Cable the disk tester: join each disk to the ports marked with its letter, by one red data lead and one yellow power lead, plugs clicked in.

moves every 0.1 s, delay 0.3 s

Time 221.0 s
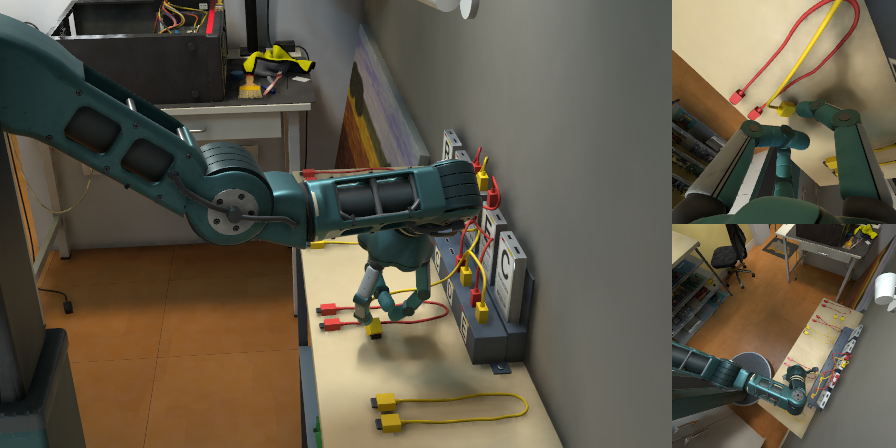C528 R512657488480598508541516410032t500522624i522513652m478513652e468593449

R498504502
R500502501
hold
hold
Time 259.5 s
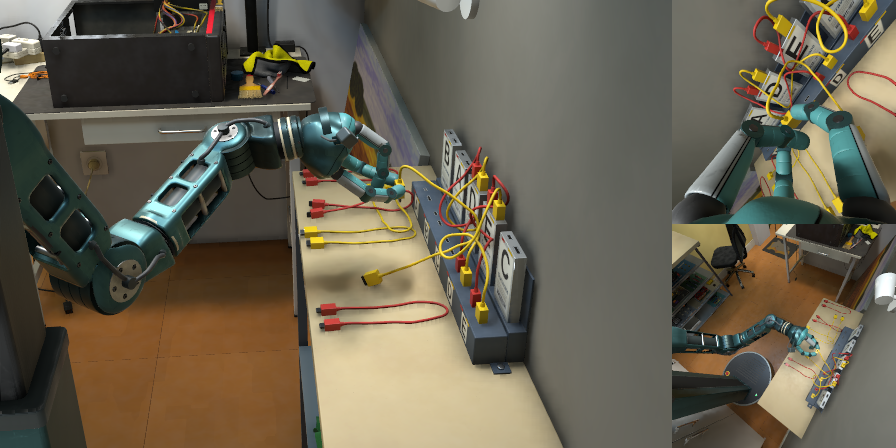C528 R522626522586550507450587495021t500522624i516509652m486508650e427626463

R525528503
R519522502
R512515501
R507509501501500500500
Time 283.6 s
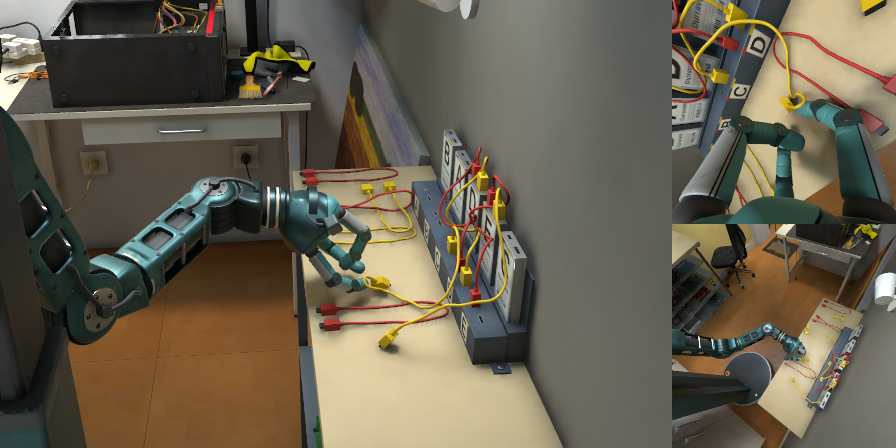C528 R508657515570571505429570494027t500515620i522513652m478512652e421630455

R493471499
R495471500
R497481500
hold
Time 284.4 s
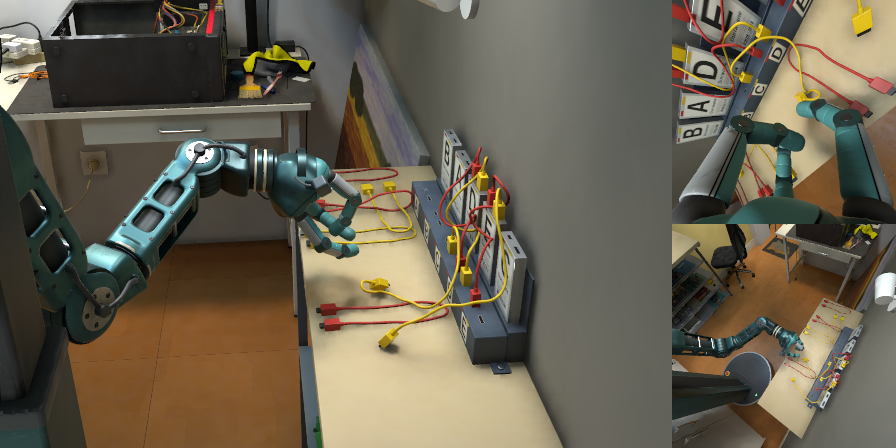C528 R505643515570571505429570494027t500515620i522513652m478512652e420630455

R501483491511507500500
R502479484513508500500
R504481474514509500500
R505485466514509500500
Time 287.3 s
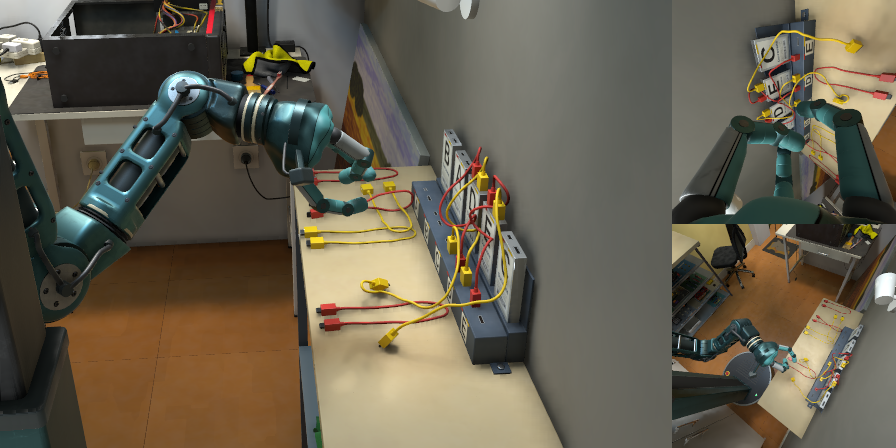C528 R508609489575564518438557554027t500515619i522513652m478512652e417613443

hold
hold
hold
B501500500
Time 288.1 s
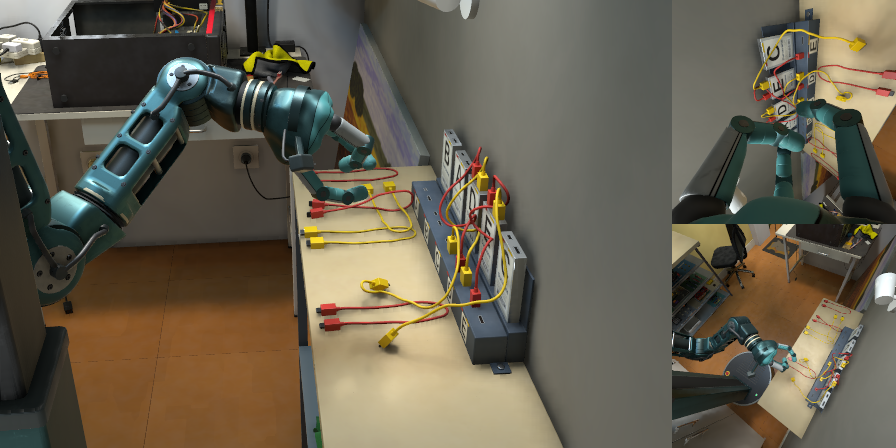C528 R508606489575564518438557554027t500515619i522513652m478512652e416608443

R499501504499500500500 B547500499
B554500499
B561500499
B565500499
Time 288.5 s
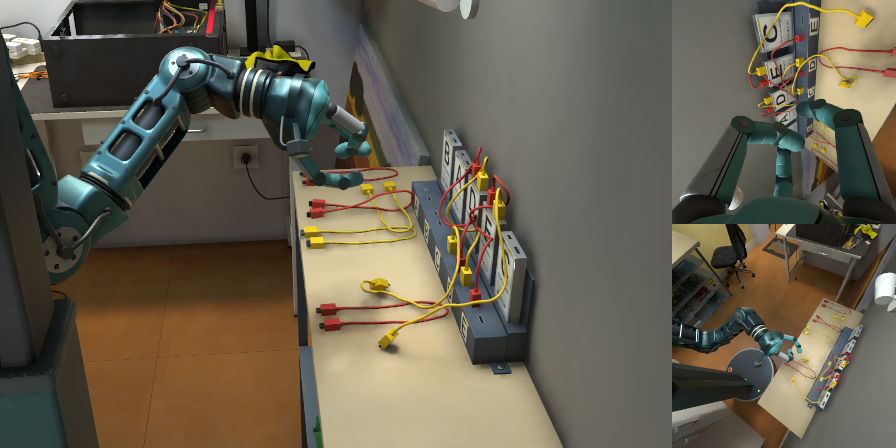C528 R507606502575564518438557554027t500515620i522513652m478512652e415608453

B568500499
B570500499
B570500500
B568500499
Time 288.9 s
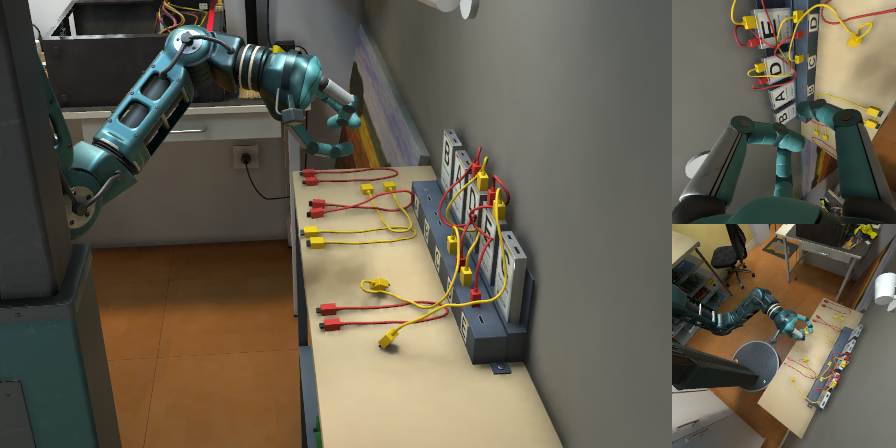C528 R504606528575564518438557554027t500515619i522513652m478512652e413608478

B564500499
B560500499
B553500500
B545500500
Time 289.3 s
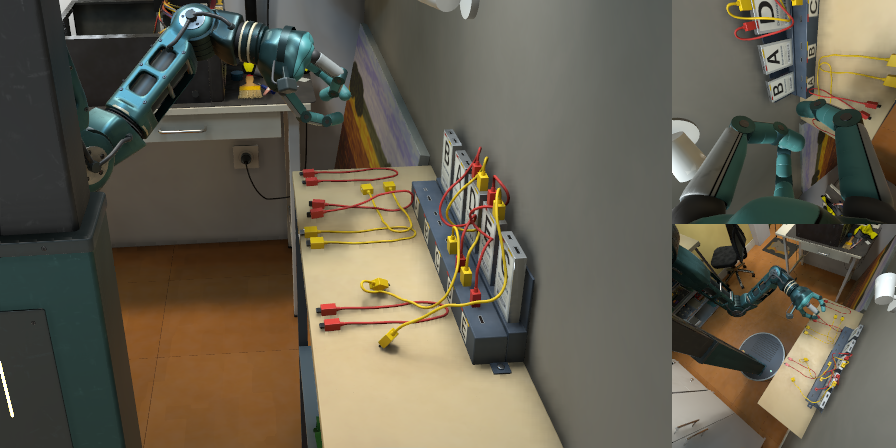C528 R501606557575564517438557554027t500515620i522513652m478512652e410608507

B536500500
B527500499
B517500499
hold
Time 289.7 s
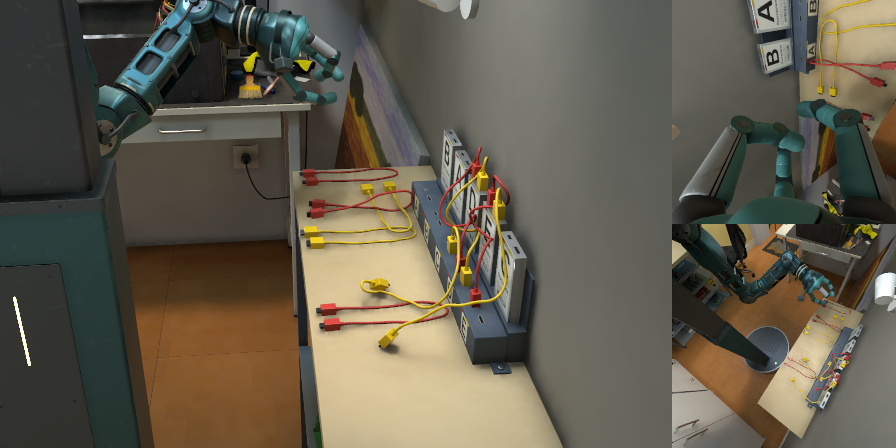C528 R499606579575564517438557554027t500515619i522513652m478512652e407608530

hold
hold
hold
hold
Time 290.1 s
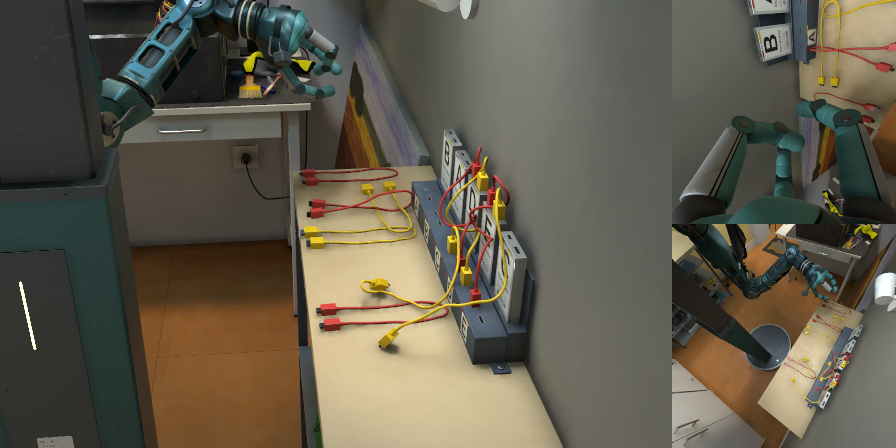C528 R499606584575564517438557554027t500515620i522513652m478512652e407608538

hold
R500500501
hold
hold
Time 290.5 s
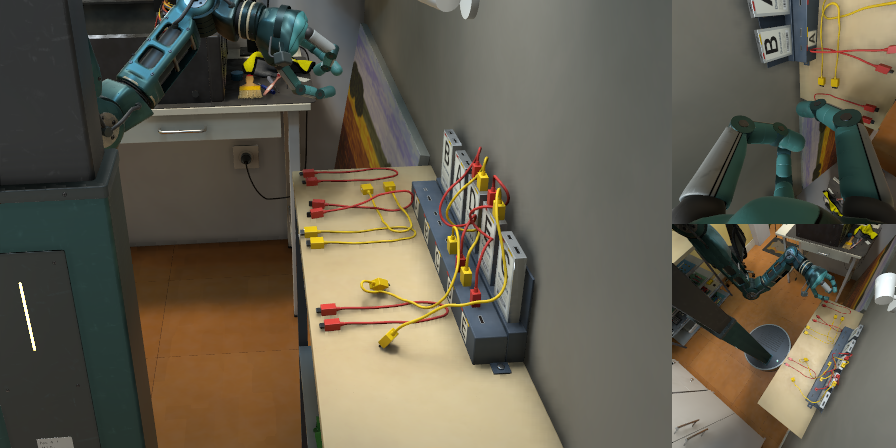C528 R499606584575564517438557554027t500515619i522513652m478512652e407608538

R500502496502504500500
R501506491503509501500
R502512484504514501500
R504517476505517502500
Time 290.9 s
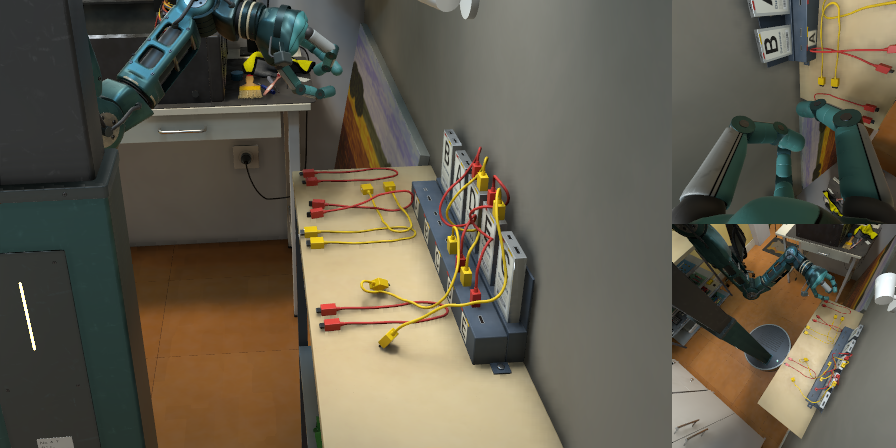C528 R499606583575564517439557554027t500515620i522513652m478512652e407608538

R505521470506518502500
R506522467506518502500
R506523466506518502500
R507523466506518502500
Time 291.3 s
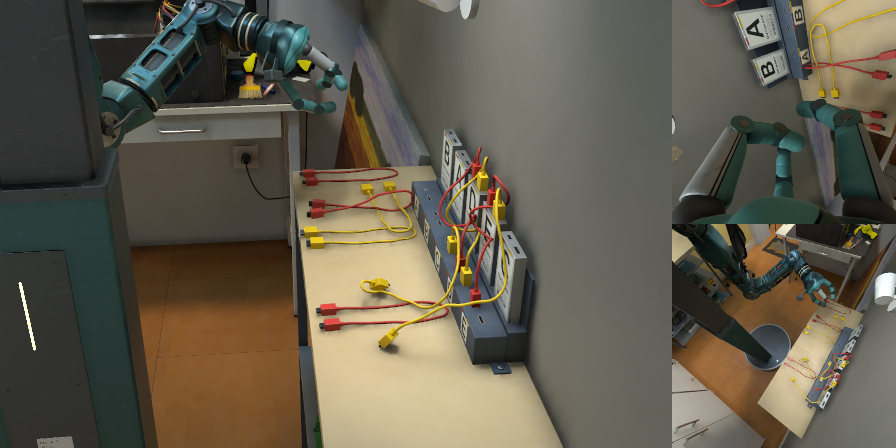C528 R500612575576565506450552570027t500515619i522513652m478512652e407608538

R507523467505518502500
R506522467505518502500
R506522467506518502500
R507523467506518502500
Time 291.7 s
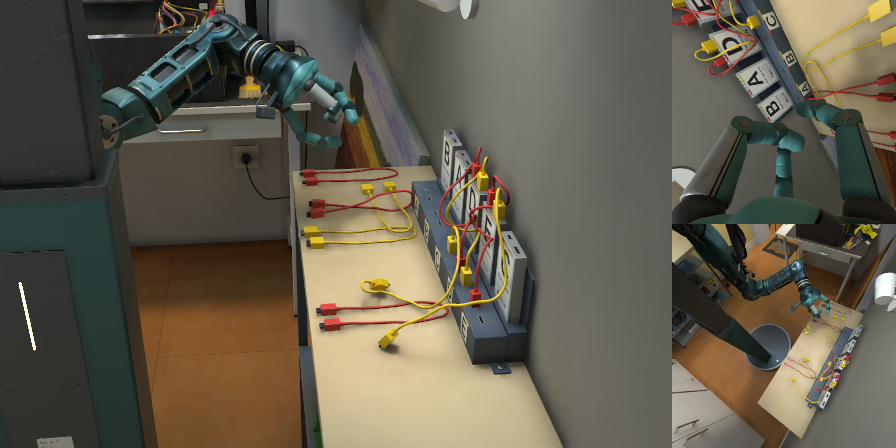C528 R502622560574567492470544585027t500515620i522513652m478512652e408608537

R507523467506518502500
R507523468505518502500
R507523468505518502500
R507523468506518502500
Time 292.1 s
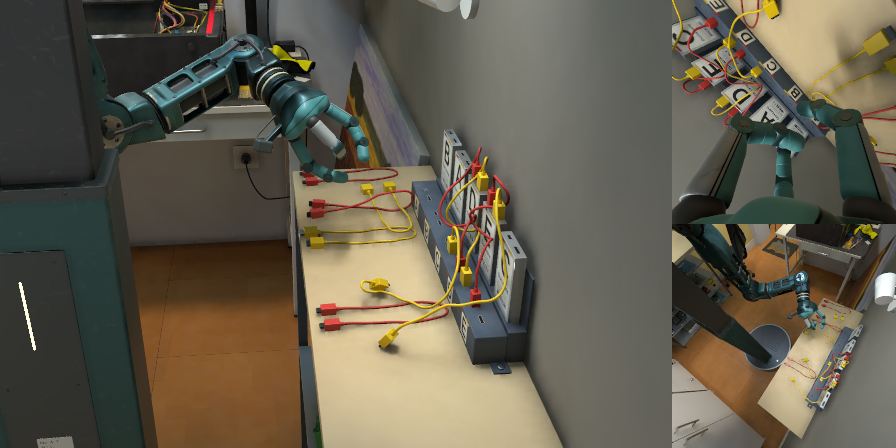C528 R505632546568570479492535593027t500515619i522513652m478512652e410608536

R506523467506518502500
R506522468506518502500
R506521469506518502500
R506520472506518502500
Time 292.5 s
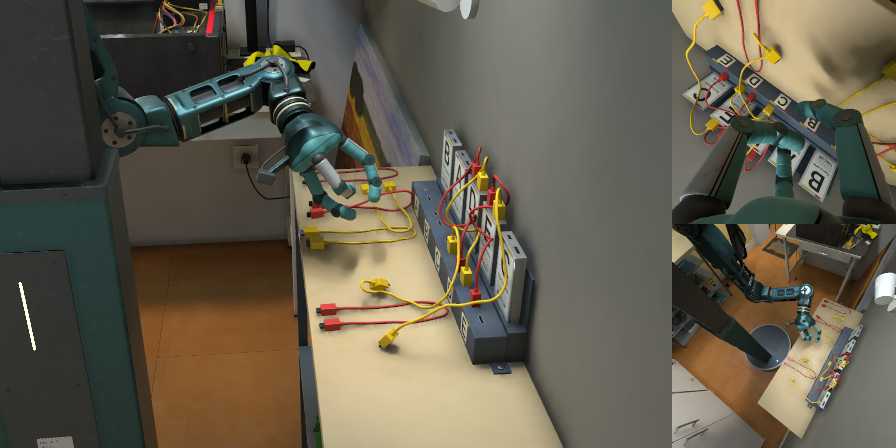C528 R507640534561573470513528595027t500515620i522513652m478512652e416607537

R505517477505518502500
R504513482505517502500
R502509488504512502500
R501505493503508501500
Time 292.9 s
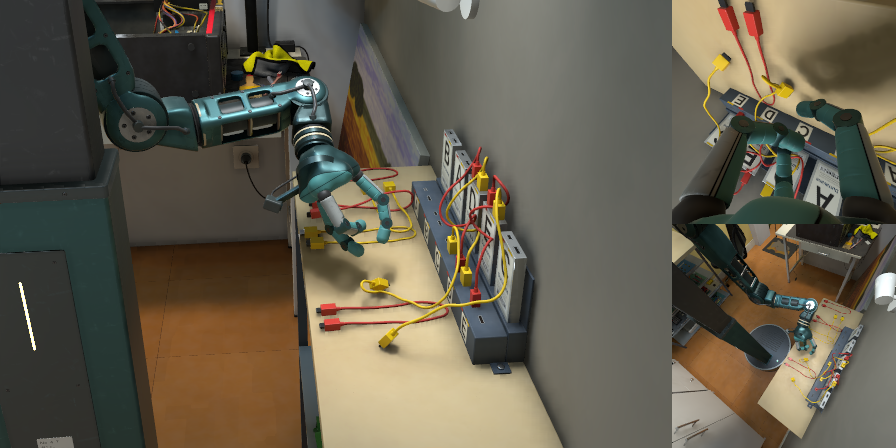C528 R509651519548578461540520589027t500515619i522513652m478512652e425604536

R500502497
hold
R500500500
hold
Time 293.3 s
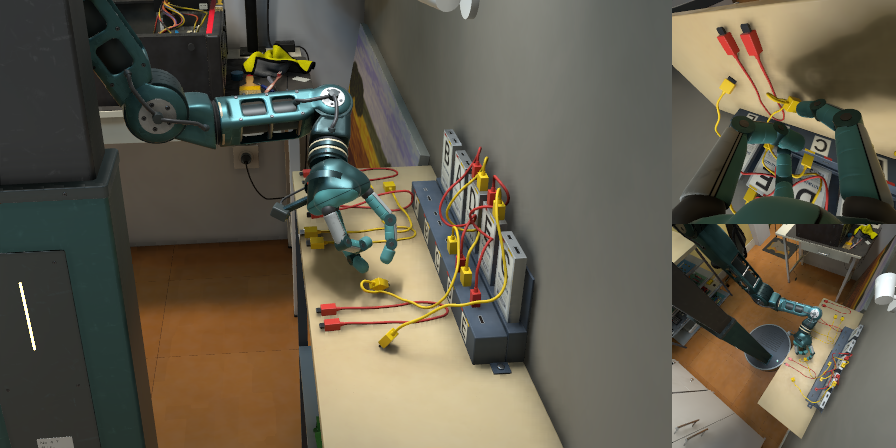C528 R510654514540581458554516583027t500515620i522513652m478512652e433601536

Ri496498500m505497500
hold
Rm504498500
hold
hold
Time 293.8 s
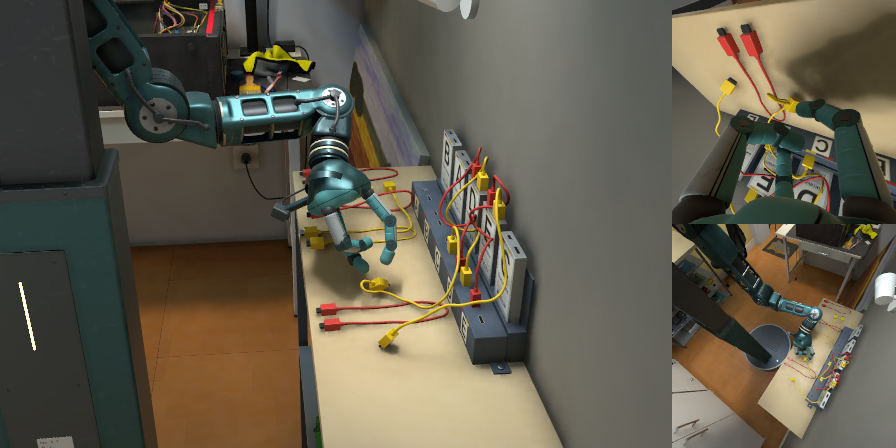C528 R510654514540581458554516583024t500515619i521512652m480511653e433601536

hold
hold
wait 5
R500506498500501500500
R500512497500502500500
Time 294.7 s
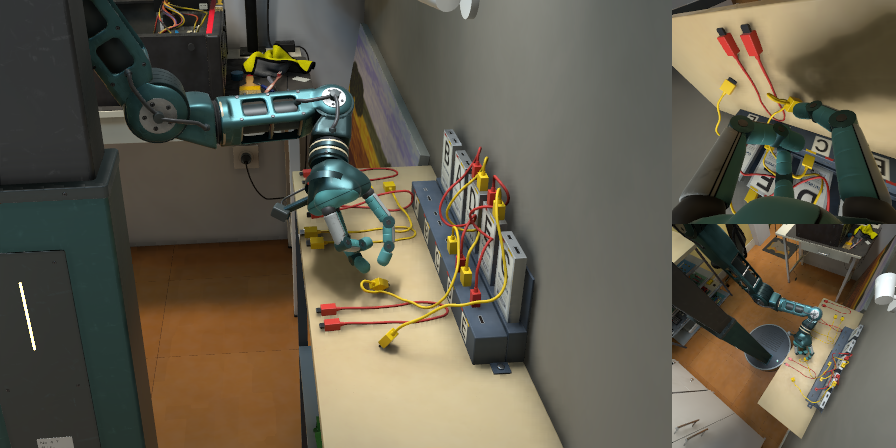C528 R510654514540581458554516583021t500515619i519511652m483510652e433601536

R501513497
R501510498
R500506498
R500504498501501501500
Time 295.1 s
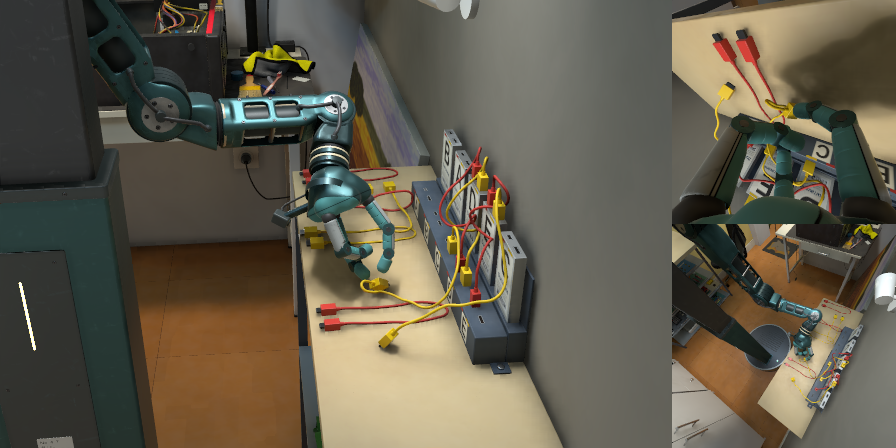C528 R510657513539581457555516582021t500515620i519511652m483510652e434601536

R500502498505504504500
R502501497509507507500
R503500496511509508500
R502501496511509508500
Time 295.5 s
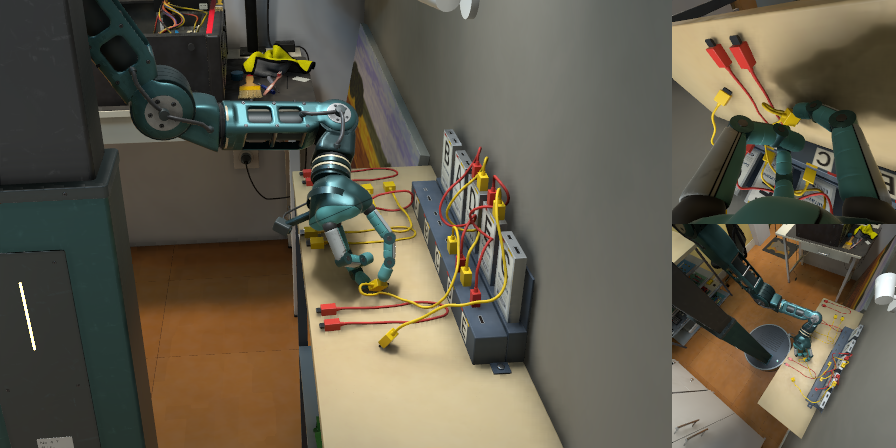C528 R510660512538582458556516581021t500515619i519511652m483510652e436600536

R501501498507506505500
hold
hold
hold
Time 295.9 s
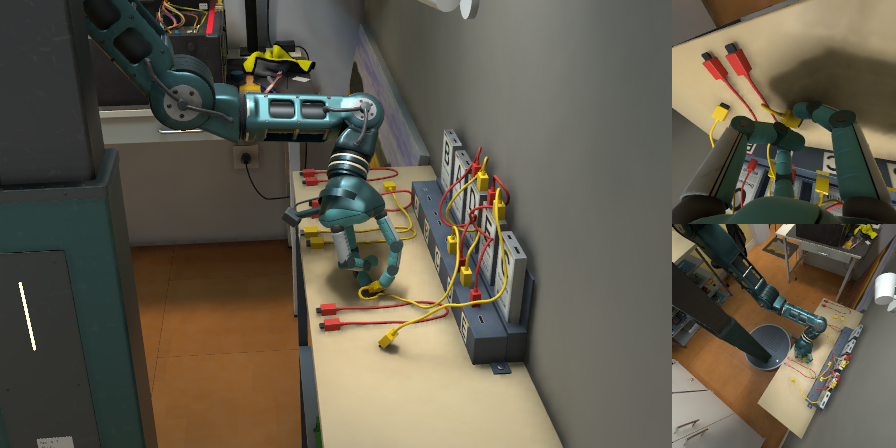C528 R511661511524591467564510576021t500515620i519511652m483510652e444595534

hold
Ri495497500m505497500
Ri480489491m521488488
Ri478488487m522487486
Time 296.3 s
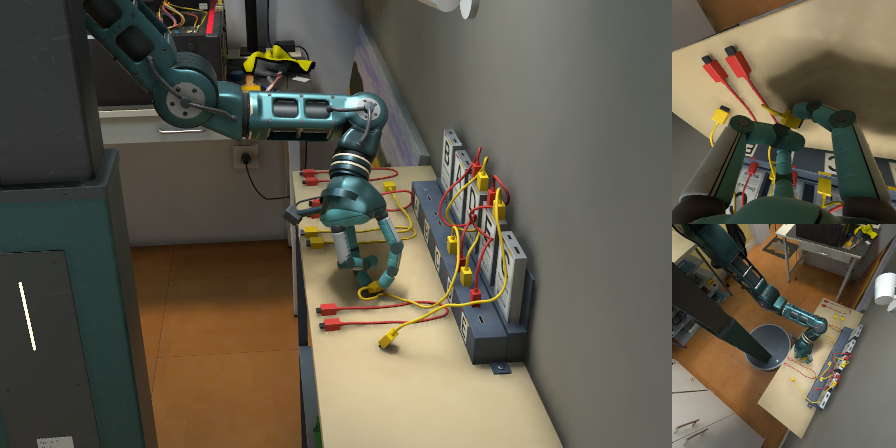C528 R511661511523592467565510575021t500515619i519511652m483510652e445594534

Ri478487486m521488485
Rm521488484
Rm520488484
hold
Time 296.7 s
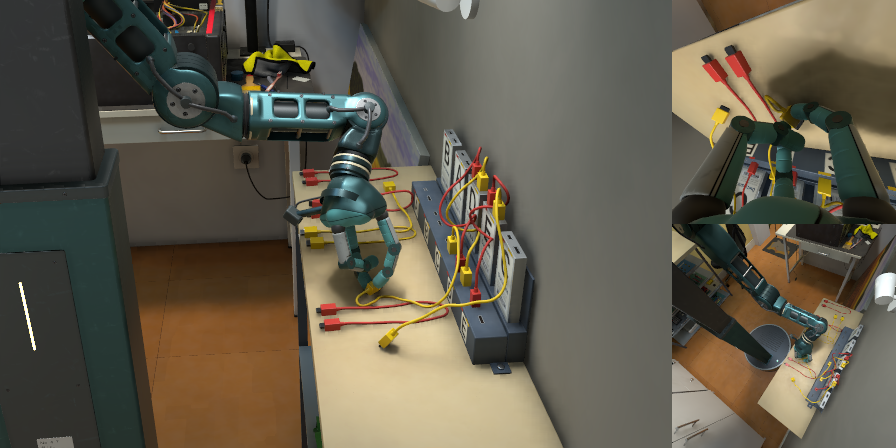C528 R511661511523592467565510575013t500515620i516509653m491505649e445594534

hold
hold
hold
Ri497498498m502499496
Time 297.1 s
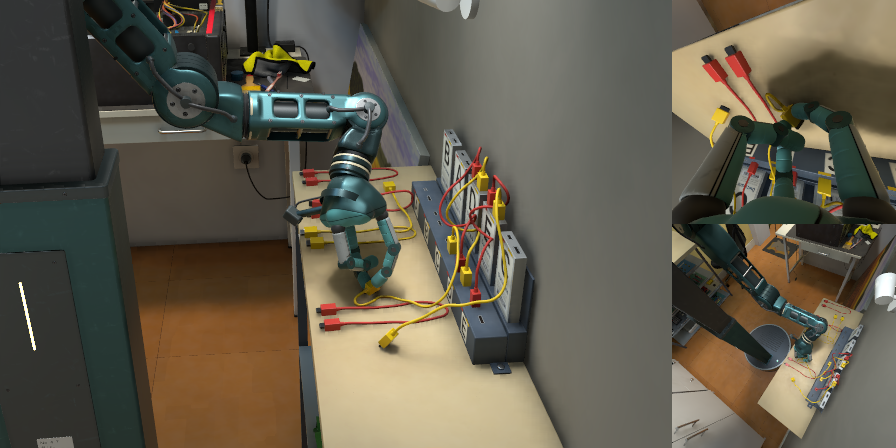C528 R511661511523592467565510575012t500515620i517510653m492505648e445594534

Ri507504500m489506498
Ri510506500
Ri511506500m489506498
Ri502501500m489506502
Ri497498500m494503505
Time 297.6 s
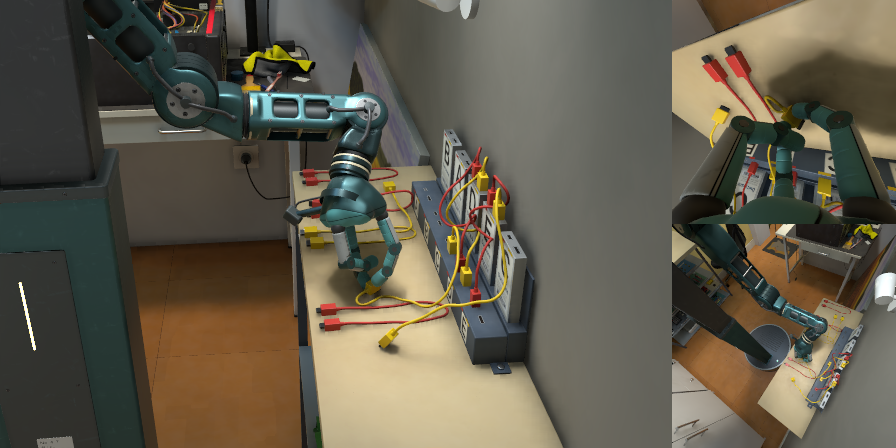C528 R511661511523592467565510575013t500515619i518510653m491505647e445594534

Rm498501505
Rm501499504
hold
hold
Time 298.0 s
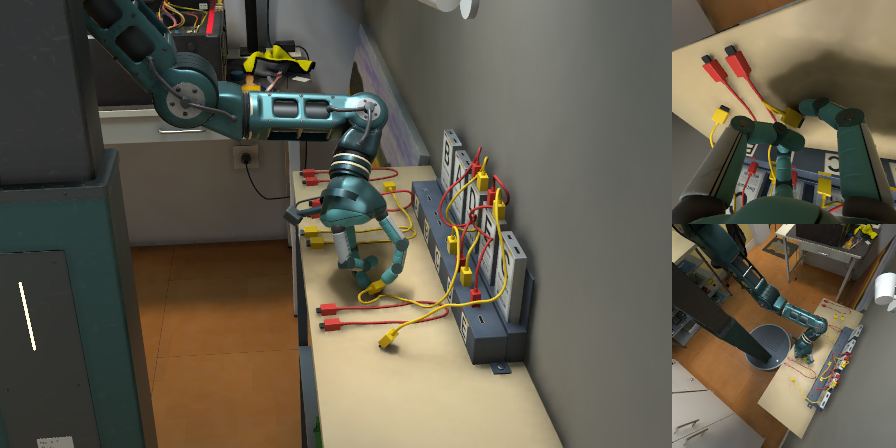C528 R511661511523592467565510575030t500515620i525514653m477513648e445594534

Rm501500501
hold
R499499500
R499496501
R498491502
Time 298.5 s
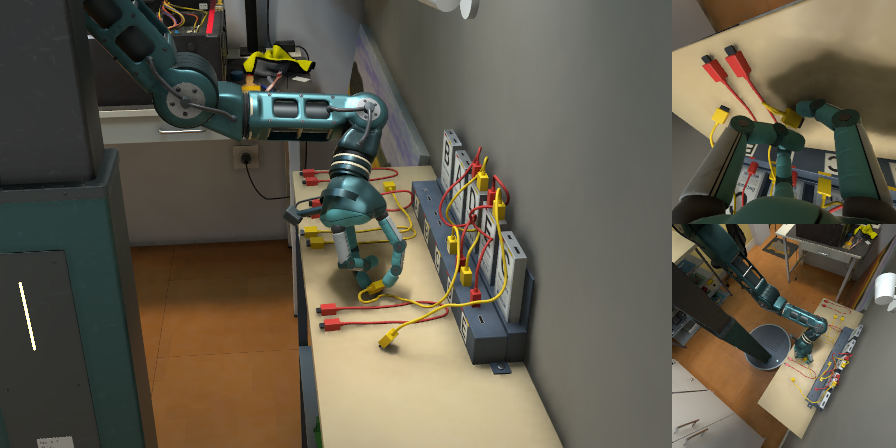C528 R511661511523592467565510575028t500515619i522513653m478513652e445594534

R498483503
R497478504
R498484503
R499494501
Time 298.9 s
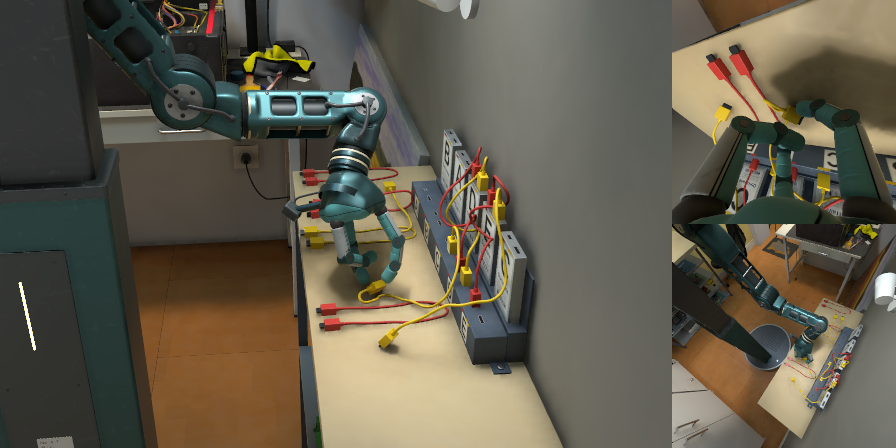C528 R510658512523592467565510575027t500515620i522513653m478513652e444595534

hold
R500500500
hold
R499496499501498497500
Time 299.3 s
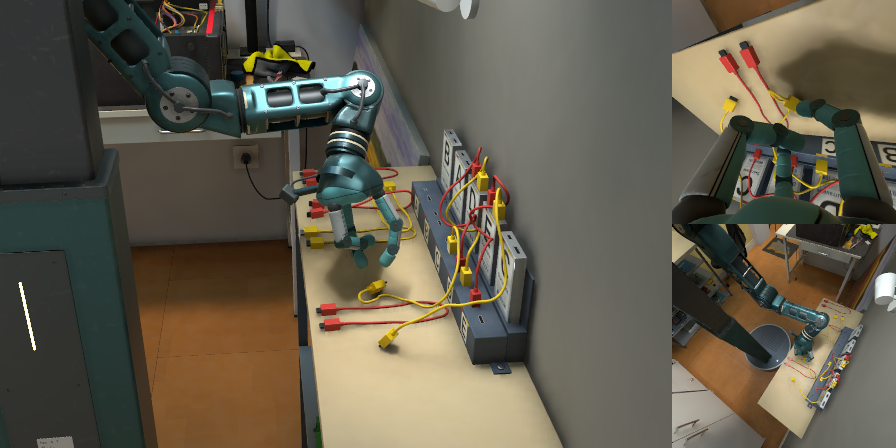C528 R509653513524592467565510576027t500515619i522513653m478513652e442596534

R498492500502496493500
R494486503504495489500
R490485507505495487500
R488499507504494486500
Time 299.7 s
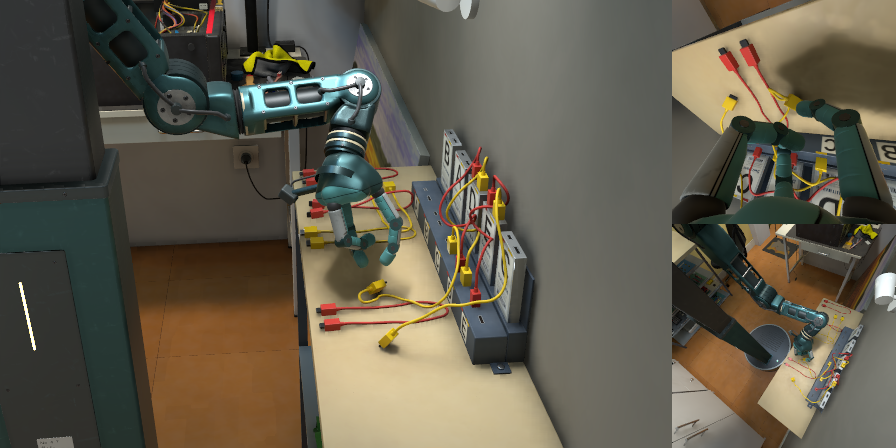C528 R509652513527591469564508577027t500515620i522513653m478513652e441597534

R490515504504494486500
R496520497505493486500
R503517491505494487500
R504512490503496490500
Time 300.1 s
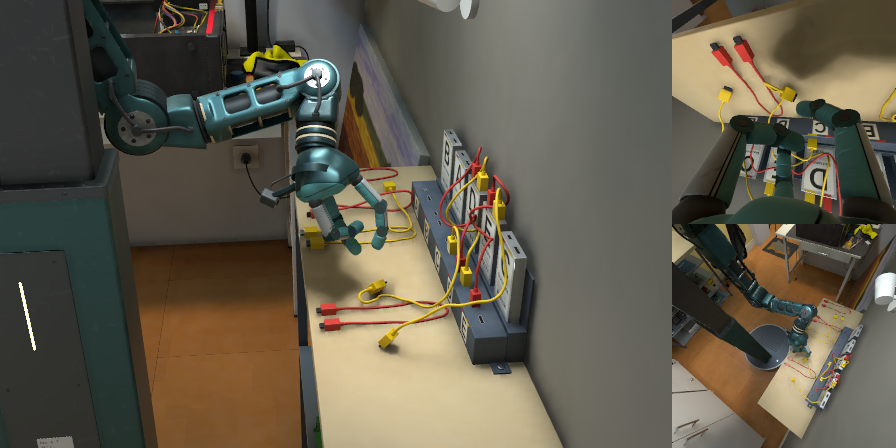C528 R506649515546586477557492582027t500515619i522513653m478513652e427604532

R503507494502497493500
hold
hold
hold
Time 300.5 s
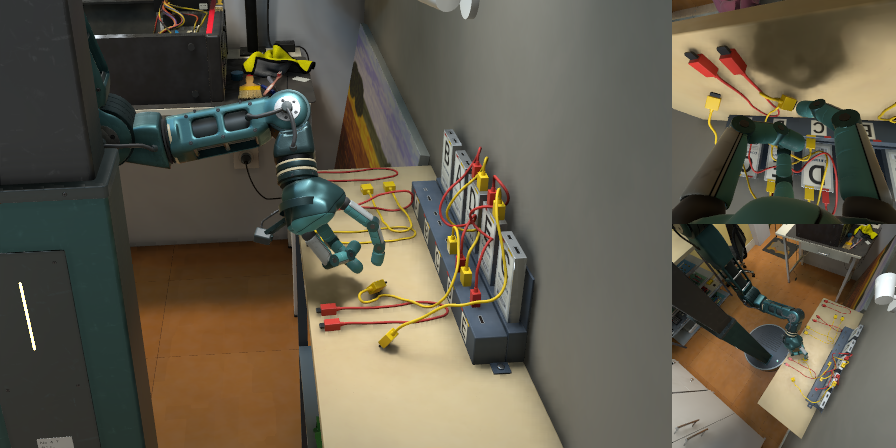C528 R507656513561578485548478585027t500515620i522513653m478513652e416608529

hold
Ri496498499m505497500
R500500499
hold
hold
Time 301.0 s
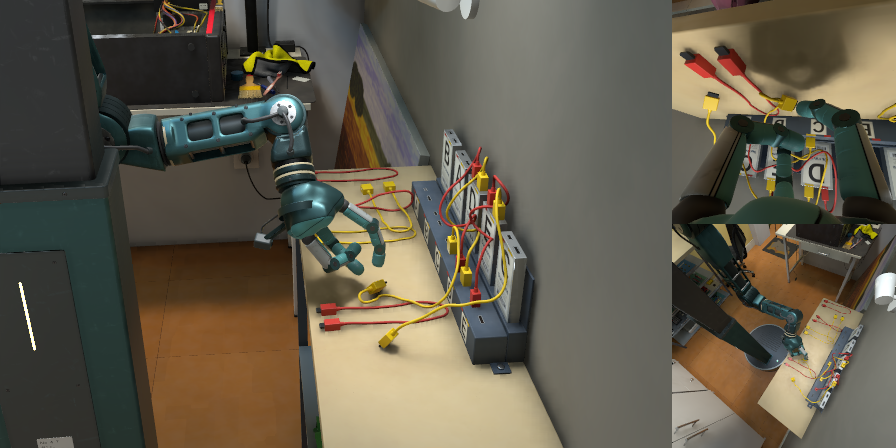C528 R507656513562577486547477585027t500515620i522513653m478513652e414608528

hold
hold
hold
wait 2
R502506498501500500500
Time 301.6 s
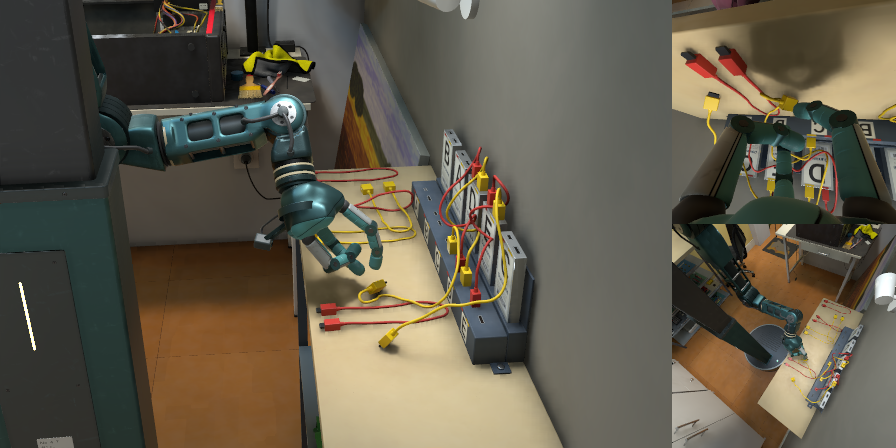C528 R507656512562577486547477585021t500515619i519511652m483510652e414608528

R503511496502500499500
R503512496
R502510497
R501507498
R501504498501500501500
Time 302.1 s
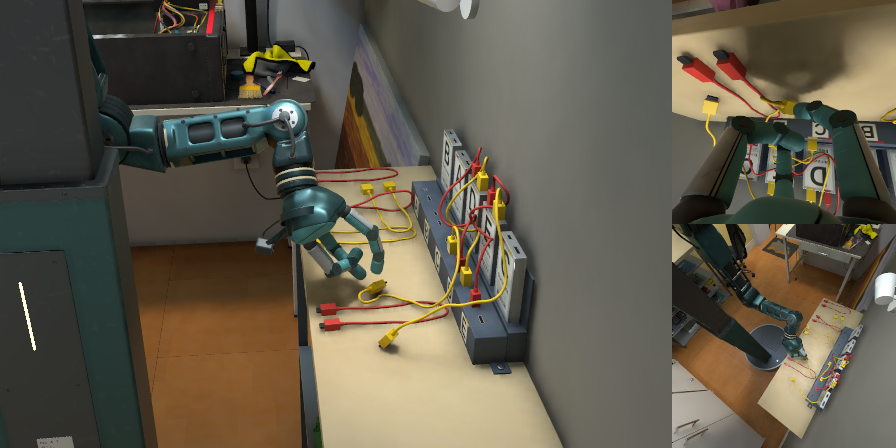C528 R508658512563577487547476585021t500515620i519511652m483510652e415608528

R501502498505501505500
R502502498510502509500
R502502498512502512500
R502502497513503512500
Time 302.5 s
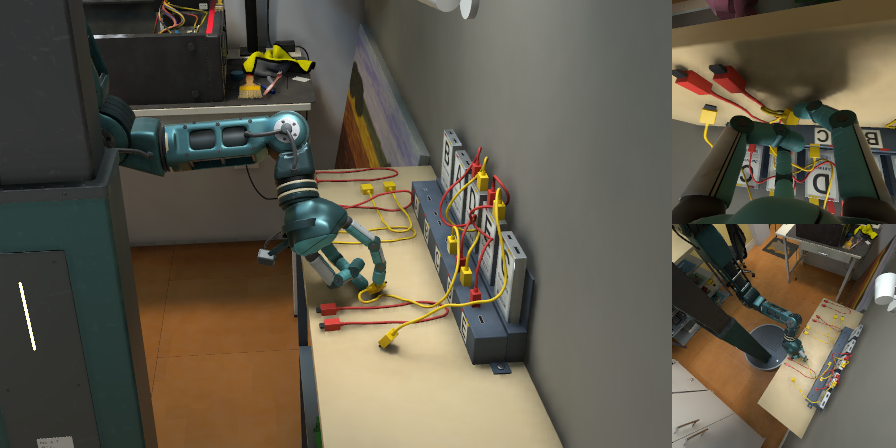C528 R509661511563577488547475585021t500515619i519511652m483510652e415608528

R502501497513503512500
R502502497512503512500
R502502498512503513500
R501502498512503513500
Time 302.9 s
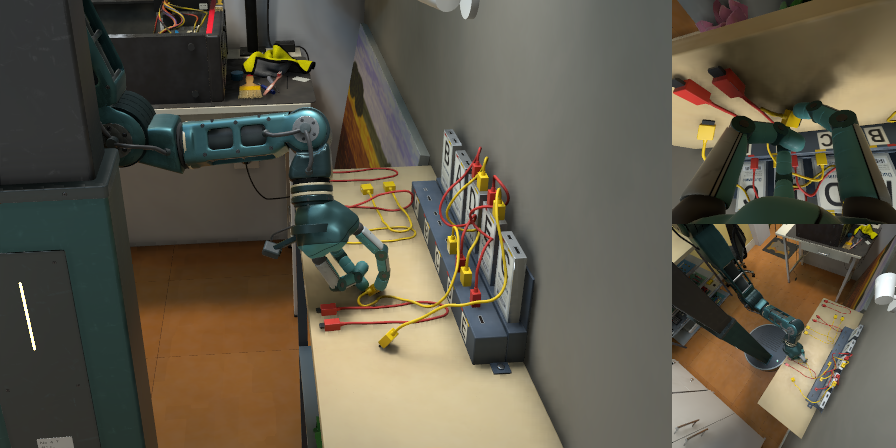C528 R509663510550586500554469578021t500515620i519511652m483510652e424605526

R501502498513502512500
R501503498512502511500
R501502499507502507500
R500500500502501503500m501499500
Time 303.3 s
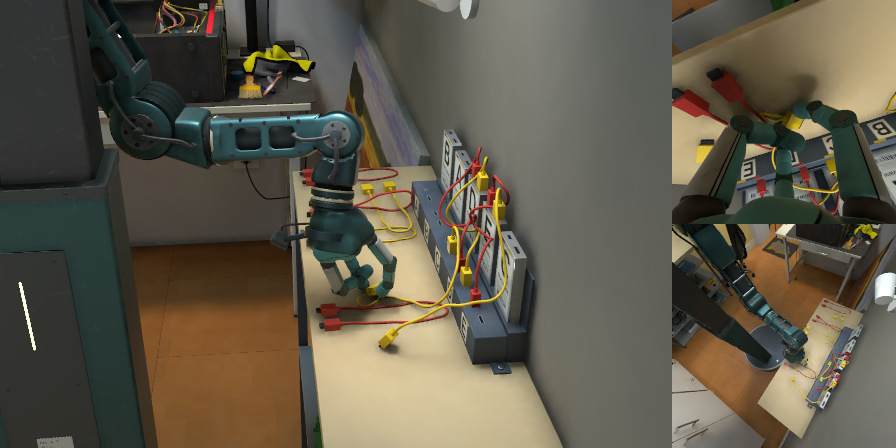C528 R509664509535593514563466570021t500515619i519511652m483510653e435601521

hold
Rm502499499
hold
Ri491495500m500500499
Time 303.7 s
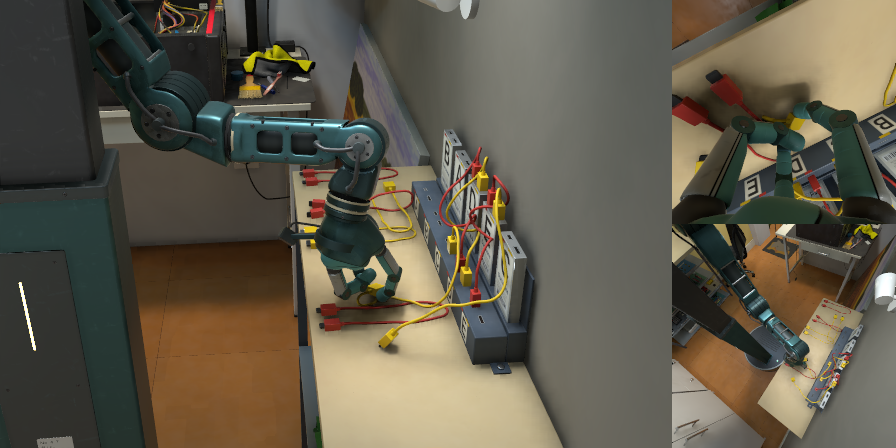C528 R510664509525594524568465564021t500515620i519511652m483510653e442596518

Ri478488488m518490493
Ri479488487m519489492
Ri484491488m520488490
Ri486493491m521488489
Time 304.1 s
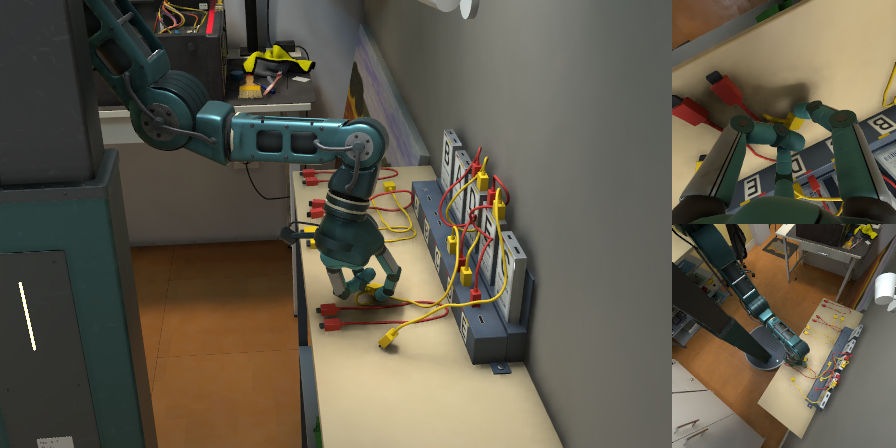C528 R509664509525594524568465564021t500515619i519511652m483510652e442596518

Ri486493491m521487488
Ri486494492m520487489
Ri485494492m520487489
hold
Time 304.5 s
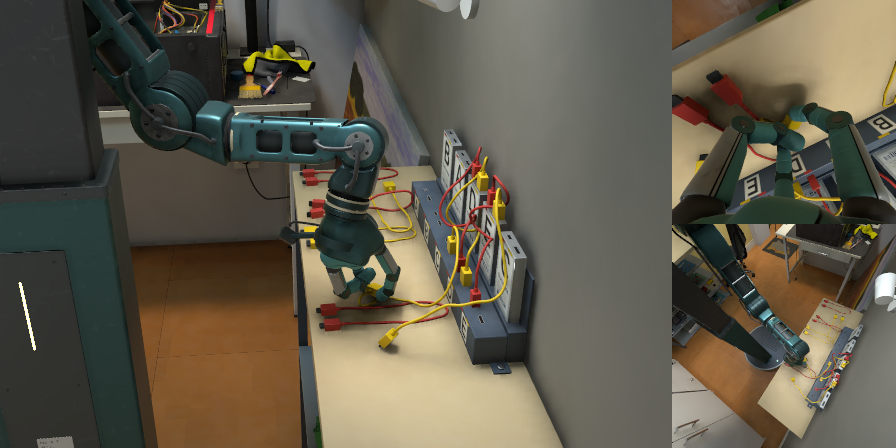C528 R509664509525594524568465564017t500515620i514508650m483510654e442596518

hold
hold
R499500500500500498500
R499498500501501496500
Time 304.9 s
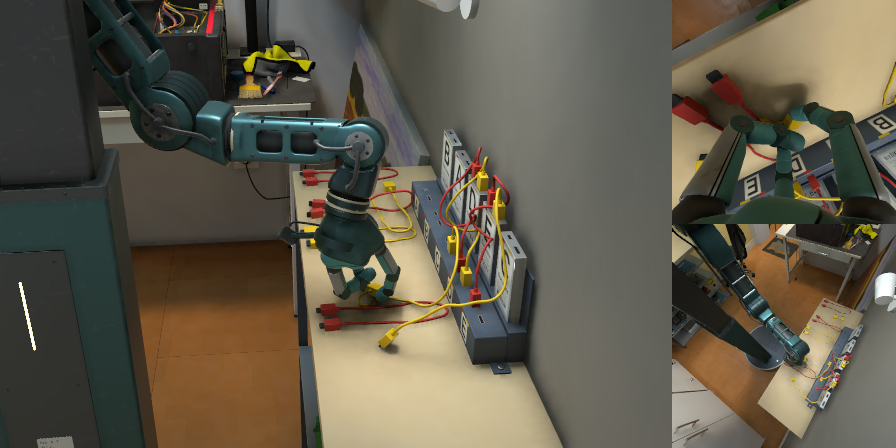C528 R510664509525594524568465564017t500515619i515508650m484509654e442596518

R499496499502505491500
R500493499503508487500
R500492499505510485500
R501491499506511485500
